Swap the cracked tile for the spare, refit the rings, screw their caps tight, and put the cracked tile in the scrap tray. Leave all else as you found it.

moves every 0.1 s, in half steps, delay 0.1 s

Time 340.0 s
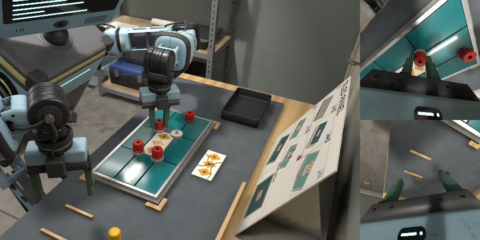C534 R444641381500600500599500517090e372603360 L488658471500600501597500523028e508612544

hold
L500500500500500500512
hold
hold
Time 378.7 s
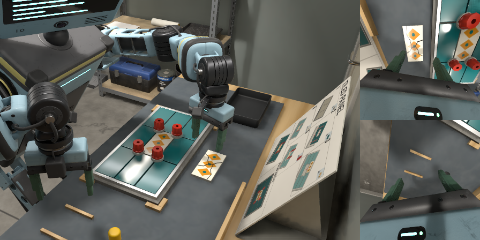C534 R444641381500600500599500517090e372603360 L524649438500600501417499555072e492605507

L511502486500466500500
L503502495500490500500
hold
L502500502500500498500
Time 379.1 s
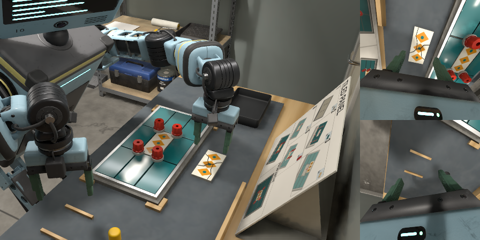C534 R444641381500600500599500517090e372603360 L526649437499600501409499542072e489606503

hold
hold
hold
L499520496500502500500
L499542494500504500500
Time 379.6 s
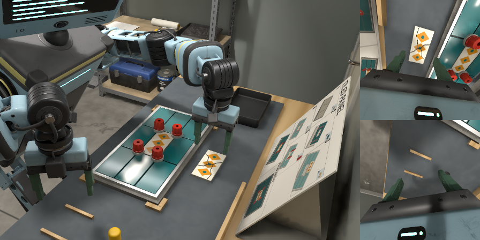C534 R444641381500600500599500517090e372603360 L526649437500600500409500542072e490606504

L499560494
L502560498
L500550500
L500534500
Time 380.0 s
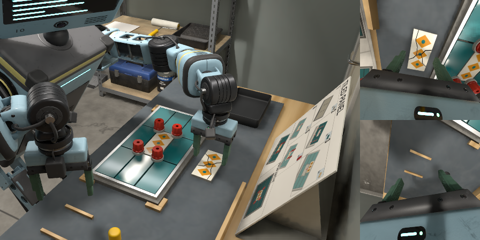C534 R444641381500600500599500517090e372603360 L526662436500600501410500543072e492612505

L500516500
L500506500
hold
L500500500500500500460
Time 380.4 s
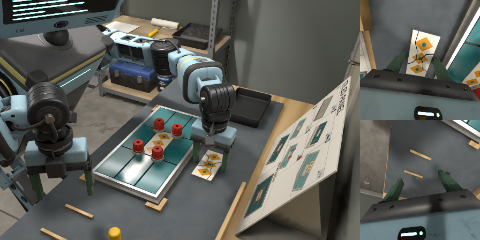C534 R444641381500600500599500517090e372603360 L526665436500600501410500543072e492613505

L500500500500500500460
L500500500500500500460
L500500500500500500490
L500500500500500500490
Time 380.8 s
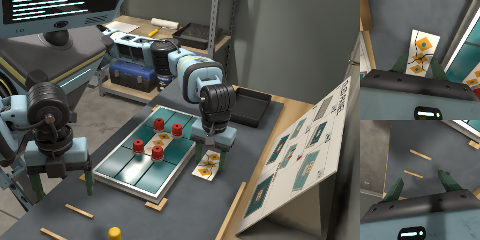C534 R444641381500600500599500517090e372603360 L526665436500600501410500543057e492613505

L500500500500500500490
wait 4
L500476500
L500452500
L501430504
L505424513
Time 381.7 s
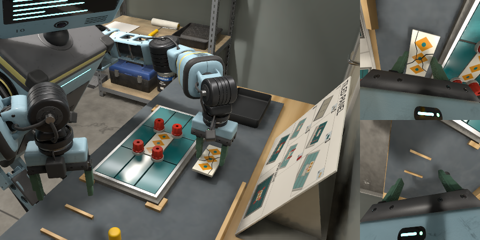C534 R444641381500600500599500517090e372603360 L526656436500600501410500543057e491609504

L521446545
L537478576e548476580
L547496595
L546500599500502500500
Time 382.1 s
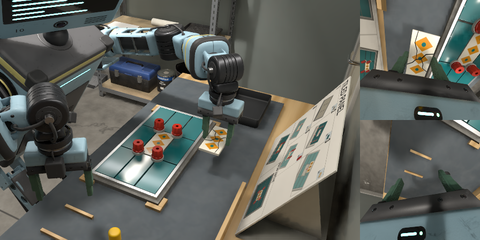C534 R444641381500600500599500517090e372603360 L533649450500600501410500543057e499604519

L543502595
L543502595
L545502595
L545502595
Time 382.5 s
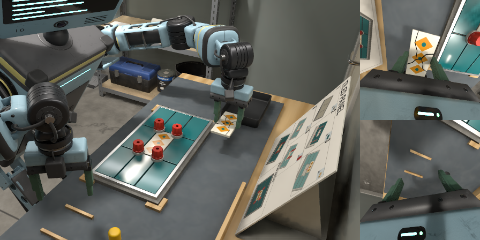C534 R444641381500600500599500517090e372603360 L542650471500600501410500544057e506604538

L545502595
L545502595
L545502595
L543502595
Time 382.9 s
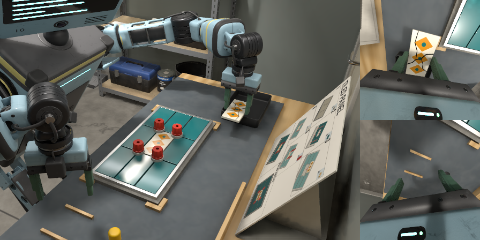C534 R444641381500600500599500517090e372603360 L552651492500600501410500544057e508605554

L543502595500502500500e498500562
L543500592e498500551
L535500573e497502537
L522502551e497500525
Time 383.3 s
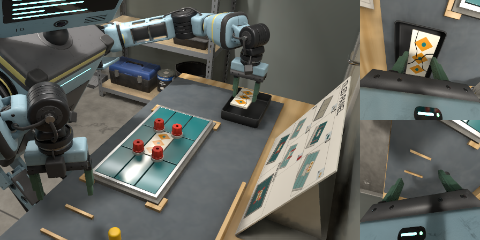C534 R444641381500600500599500517090e372603360 L560651511500600500411500545057e507606565

L511500524e498502513
L504498507e499500504
hold
hold
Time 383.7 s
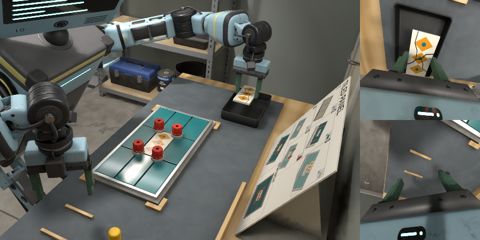C534 R444641381500600500599500517090e372603360 L562651514500600501411500545057e507606567

hold
L510510500500496500500
L516522501500492500500
L512538500
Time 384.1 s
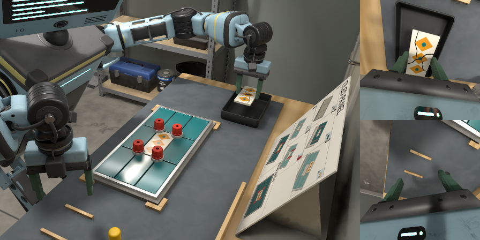C534 R444641381500600500599500517090e372603360 L563654514500600501409500542057e507607566

L504546499
L500544500
L500534500
L500522500
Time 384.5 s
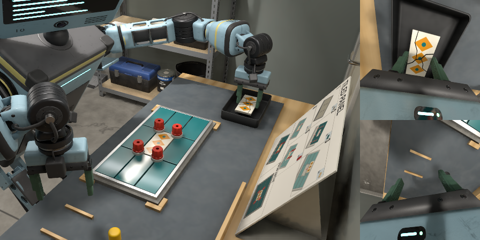C534 R444641381500600500599500517090e372603360 L564663514500600501409500542057e508611567

L500516500
L500508500
hold
hold
L500504500502500500514
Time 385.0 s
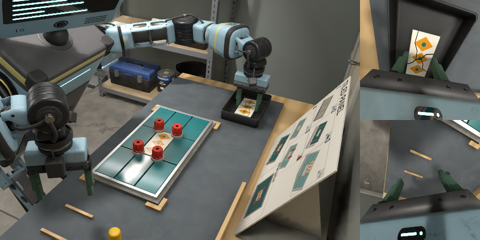C534 R444641381500600500599500517090e372603360 L564664514500600501409500542057e508612567

L500504500502500500512
hold
hold
L500486500
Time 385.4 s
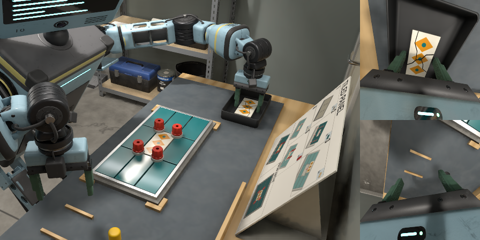C534 R444641381500600500599500517090e372603360 L564665514500600501409499542069e508612566

L500466500
L498442500
L494426501
L477424509
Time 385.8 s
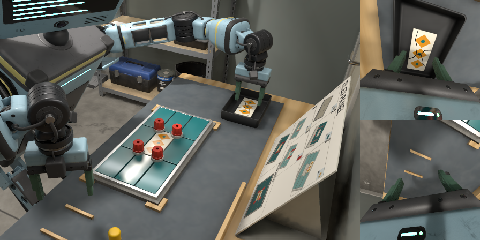C534 R444641381500600500599500517090e372603360 L564654514500600501409500542069e507607566

L451436518
L426450529500500500521
L413458535e475482580
L409466536e472486577
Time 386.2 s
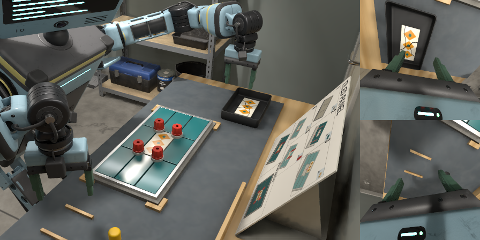C534 R444641381500600500599500517090e372603360 L549642519501600501409500542088e503603579

L409468534e471492571
L420472530e474494556
L440480524e479496541
L462488516
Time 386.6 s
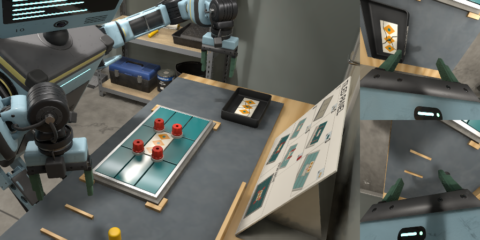C534 R444641381500600500599500517090e372603360 L533636526501600501409500542090e498601591

hold
L496500501
hold
hold
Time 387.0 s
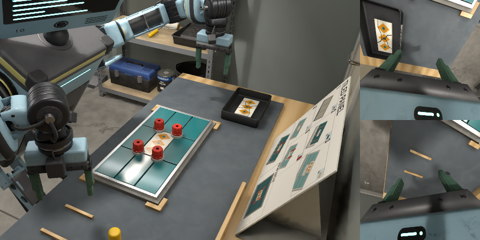C534 R444641381500600500599500517090e372603360 L530635526500600501409499542090e497601592

hold
hold
hold
hold
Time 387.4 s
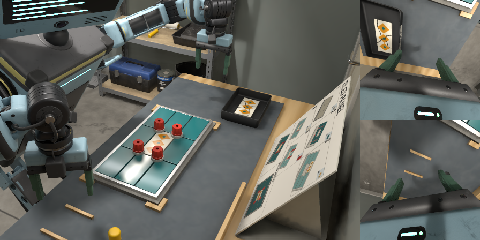C534 R444641381500600500599500517090e372603360 L530635526500600501409499542090e497601592

hold
hold
hold
hold
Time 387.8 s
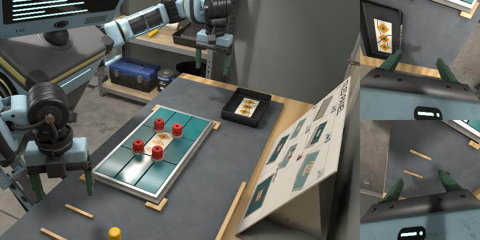C534 R444641381500600500599500517090e372603360 L530635526500600501409499542090e497601592

done
